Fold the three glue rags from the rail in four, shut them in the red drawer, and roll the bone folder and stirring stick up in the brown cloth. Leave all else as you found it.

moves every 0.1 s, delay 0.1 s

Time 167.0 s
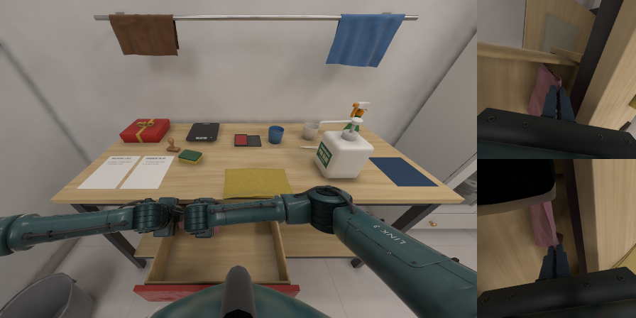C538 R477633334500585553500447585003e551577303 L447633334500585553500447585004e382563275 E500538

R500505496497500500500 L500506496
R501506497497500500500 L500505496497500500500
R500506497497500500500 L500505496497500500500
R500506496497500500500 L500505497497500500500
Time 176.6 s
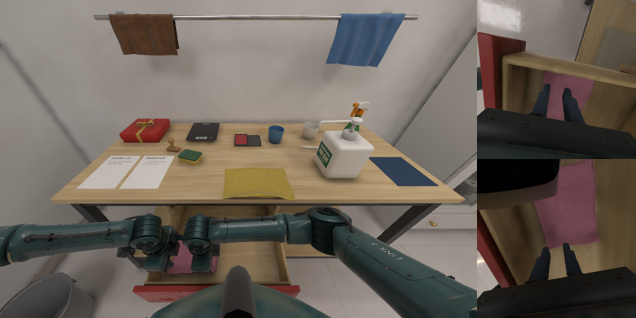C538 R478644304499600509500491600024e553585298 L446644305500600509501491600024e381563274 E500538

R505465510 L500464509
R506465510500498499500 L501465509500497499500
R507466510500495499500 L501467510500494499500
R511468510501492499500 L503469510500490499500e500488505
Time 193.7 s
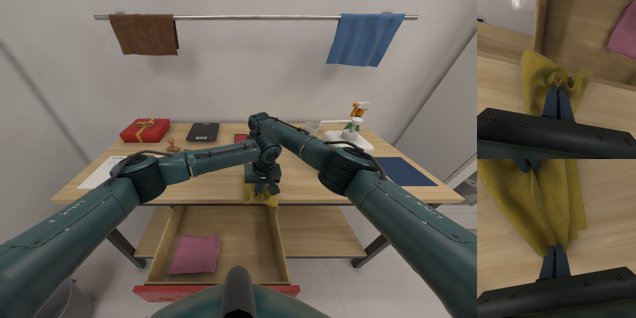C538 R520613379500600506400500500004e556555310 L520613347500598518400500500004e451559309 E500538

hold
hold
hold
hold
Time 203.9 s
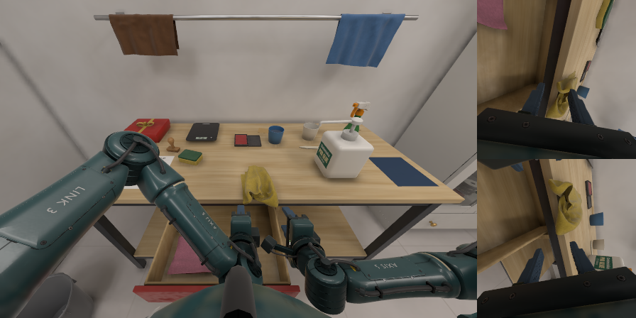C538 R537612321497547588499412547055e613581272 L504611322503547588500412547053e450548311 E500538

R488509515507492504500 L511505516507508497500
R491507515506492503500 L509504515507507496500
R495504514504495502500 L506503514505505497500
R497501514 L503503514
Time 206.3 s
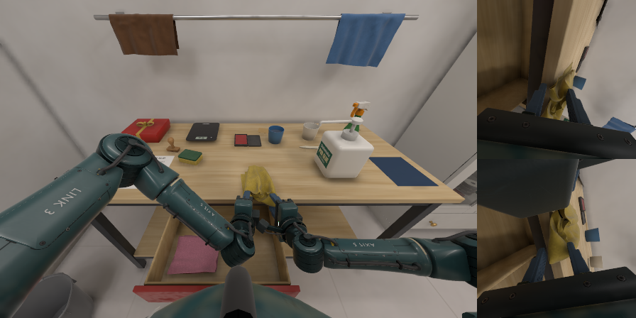C538 R532616339485538591500408538033e612579276 L510614340516537592500407538037e445549311 E500538

R500500500500500500494
L500500500500500500494
R500500500500500500494
L500500500500500500494
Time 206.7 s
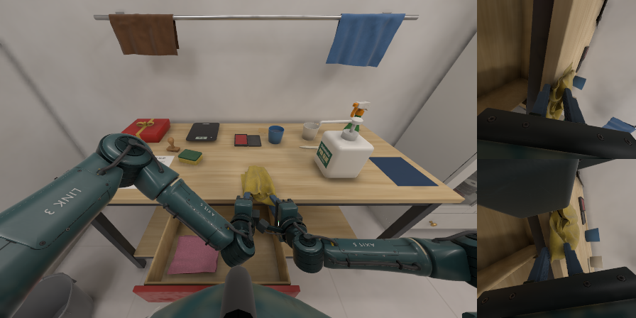C538 R532616339485538591500408538021e612579276 L510614340516537592500407538025e445549311 E500538

R500500500500500500494
L500500500500500500494
R500500500500500500494
L500500500500500500496
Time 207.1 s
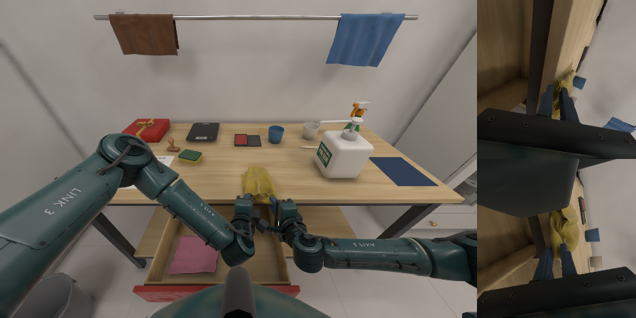C538 R532616339485538591500408538010e612579276 L510614340516537592500407538013e445549311 E500538

R500501500500500500497
L500500500500500500497
R500501500500500500497
L500500500500500500497
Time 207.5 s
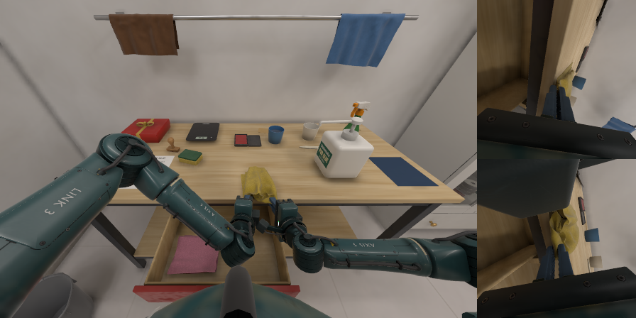C538 R532616339485538591500407538003e612579276 L510614340516537592500407537004e445549311 E500538

R500500500500500500497
hold
L500500500500500500504
R500500500500500500504
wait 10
R501496500499500500500 L499497500499500500500
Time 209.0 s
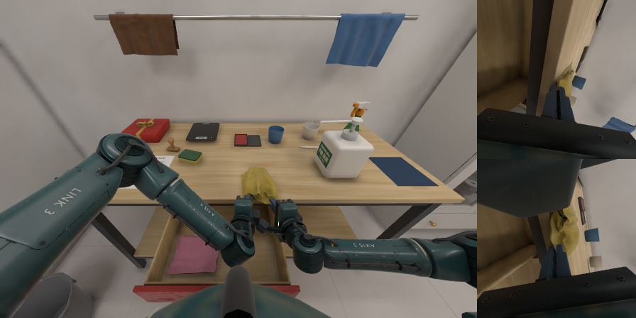C538 R532616339485537592500407538003e612579276 L510614340516537592500407537003e445549311 E500538

R502491501 L498493500498499500500
R504484503498501500500 L496487501497499501500
R505481503497502500500 L495483502497499501500
R506479504496502499500 L495482503497498501500
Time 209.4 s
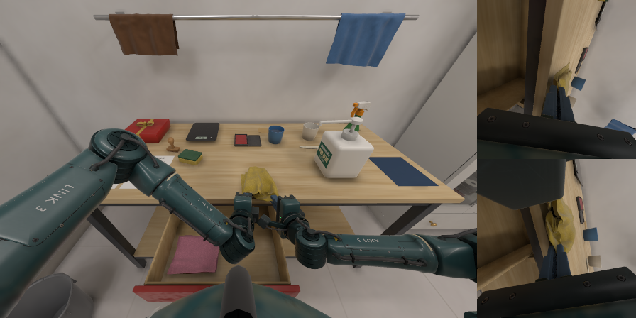C538 R533611339486540591500409541003e613576277 L508609340515540590500409541003e442545312 E500538

R505479505496501499500 L495482504497498501500
R506480506496501499500 L495482504496498501500e492481499
R506481506496502499500e503485506 L495482504496499500500
R506480507497502500500e503484506 L494483505496498501500
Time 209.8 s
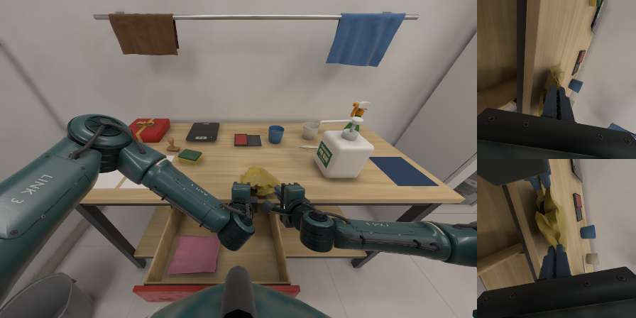C538 R536602342489546588500411546003e615570279 L506602342512545588500411546003e438537311 E500538

R505480508497501500500 L494482506496498501500
R506482508496501499500 L494483507496499501500
R506481509496501499500 L494482508496499500500
R507482510496501499500 L494482509496499500500
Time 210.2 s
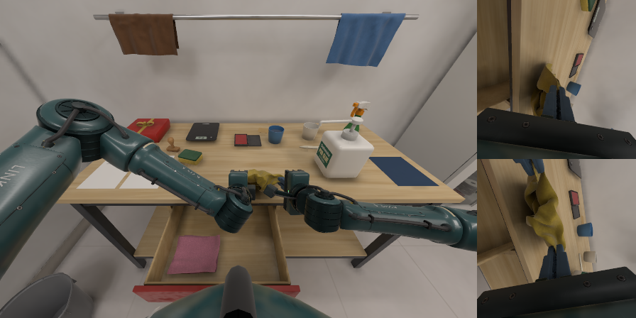C538 R538594345491550586500414550003e616564281 L503594345510550586500414551003e434531310 E500538

R507482511496501499500 L494482510496499501500
R507482512496501499500 L493482512496499501500
R507482513496501499500 L493482513496499501500
R507483514496502499500 L493482514496498501500
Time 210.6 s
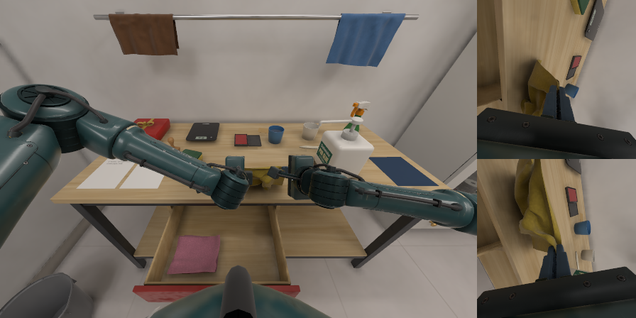C538 R541586350492555583500417555003e617559282 L501587349508555583501417555003e428525308 E500538

R508484514496502499500 L493483515496498501500
R508484515496502499500 L492484516496498501500e493486495
R507484515496501499500 L492484516496498501500
R506485515496502499500 L493485516496498501500
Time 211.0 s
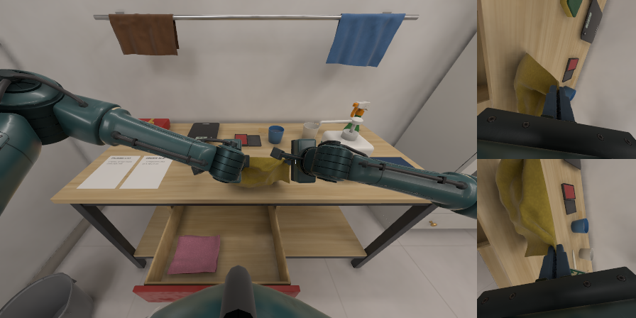C538 R543580356494560580500420560003e616554284 L499580355506560580501420560003e426520306 E500538

R506486515496502499500 L493486516496498501500
R506487516496502498500 L492487517496498501500
R506488517496502498500 L493488517496498502500
R506489517496502498500 L493489518496498502500
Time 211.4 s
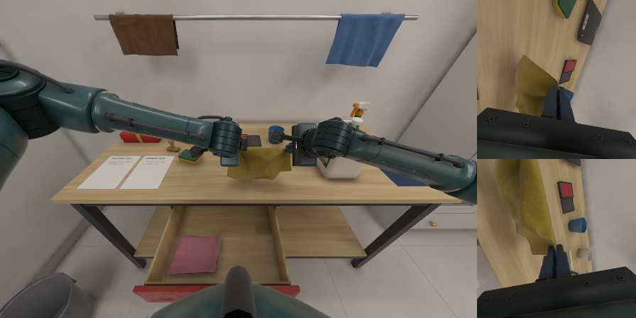C538 R544574362495565576500424565003e614551288 L497574362505565576501424565003e424518305 E500538

R506490518496502498500 L493490518496498502500
R506489519496502498500 L492490519496498502500
R507490520496503498500 L492490520496497502500
R508491520496503498500 L492491521496497502500
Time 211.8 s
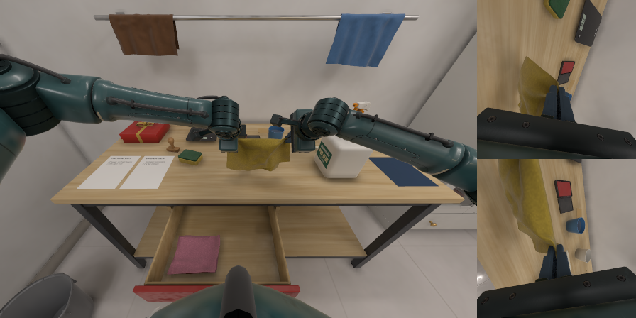C538 R545570369496569572500428569003e610548292 L496569369504569572501428569003e425517305 E500538

R507492521496503498500 L492492521496497502500
R506492521497502498500 L492493522496497502500
R503492521497501499500 L496493520497499501500e510499502
R503495518497501499500 L496495517497499501500e509498501
